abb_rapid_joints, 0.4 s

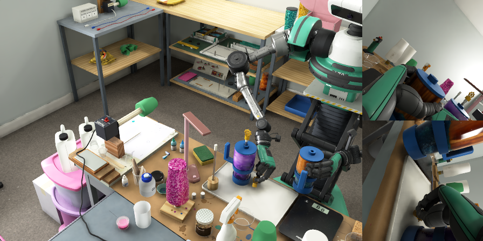R joints 63 47 -96 100 10 -27 23, 524 -101 39, 52 -15 -84, 41 91 9, 0, tips 19 46 123, 24 54 126, 5 49 123, -9 41 56, -22 41 51. L joints 41 53 -89 112 103 54 23, 452 48 178, 50 -86 -5, -85 -48 -23, 69, tips 36 -6 123, 20 -93 124, 3 -89 125, -14 -86 122, -29 -85 109. Torso joints 286. Base. Camera 1502 286 1051, -63 -51 -58, -63 78 0
T_ROB_R: MoveAbsJ [63.3,46.8,-96.1,99.7,9.8,-27.4,23.5], vmax, fine, tool0;
T_ROB_R: g_MoveTo 0.0;
T_ROB_R: Set_thumb [18.8,45.7,122.5];
T_ROB_R: Set_index [24.1,53.6,125.7];
T_ROB_R: Set_middle [5.0,49.2,123.5];
T_ROB_R: Set_ring [-9.5,41.4,56.2];
T_ROB_R: Set_little [-21.7,41.5,50.8];
T_ROB_L: MoveAbsJ [40.6,52.9,-89.2,112.1,103.5,54.0,22.8], vmax, fine, tool0;
T_ROB_L: g_MoveTo 69.5;
T_ROB_L: Set_thumb [35.8,-6.2,123.4];
T_ROB_L: Set_index [20.2,-92.7,124.1];
T_ROB_L: Set_middle [2.8,-88.6,125.2];
T_ROB_L: Set_ring [-14.3,-86.0,121.9];
T_ROB_L: Set_little [-29.5,-85.0,109.5];
Set_torso [285.8];
Set_base [0.0,0.0,0.0];

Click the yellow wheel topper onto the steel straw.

T_ROB_R: MoveAbsJ [67.1,47.2,-98.1,103.2,11.9,-30.3,24.0], vmax, fine, tool0;
T_ROB_R: Set_thumb [17.4,60.1,116.2];
T_ROB_R: Set_index [21.4,42.6,121.3];
T_ROB_R: Set_middle [5.6,43.5,120.6];
T_ROB_R: Set_ring [-10.5,42.6,55.8];
T_ROB_R: Set_little [-21.4,41.5,50.6];
T_ROB_L: MoveAbsJ [40.7,53.0,-89.1,112.4,103.6,53.9,22.5], vmax, fine, tool0;
T_ROB_L: g_MoveTo 54.6;
T_ROB_L: Set_thumb [29.4,-66.1,104.5];
T_ROB_L: Set_index [20.8,-52.9,119.2];
T_ROB_L: Set_middle [4.5,-68.7,121.9];
T_ROB_L: Set_ring [-12.5,-77.1,121.6];
T_ROB_L: Set_little [-29.2,-84.4,109.6];
Set_base [0.1,0.0,0.0];
